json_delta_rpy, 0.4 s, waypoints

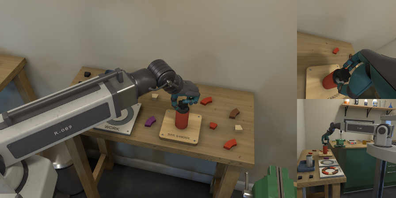R 377 -534 146, -1 1 -100, 53 -85 -1, 43, tips 14 18 122, 24 77 123, 6 76 123, -8 31 76, -18 31 67. Base. Camera -318 -426 883, 70 2 -71, 0 -100 -2

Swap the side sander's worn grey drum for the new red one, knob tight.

{"arm": {"position": {"x": 1.8, "y": -1.1, "z": 1.3}, "rotation": {"roll": -0.6, "pitch": -1.0, "yaw": 50.5}, "grip": 0.21, "thumb": {"thumb_x": 1.0, "thumb_y": 6.2, "thumb_z": 0.2}, "index": {"index_x": 0.0, "index_y": -7.0, "index_z": 0.0}, "middle": {"middle_x": 1.0, "middle_y": -4.9, "middle_z": 0.0}, "ring": {"ring_x": 0.0, "ring_y": 0.3, "ring_z": 0.7}, "little": {"little_x": -0.3, "little_y": 1.5, "little_z": 3.9}}, "base": {"forward": -0.1, "left": -0.1, "turn_left": 0.0}}
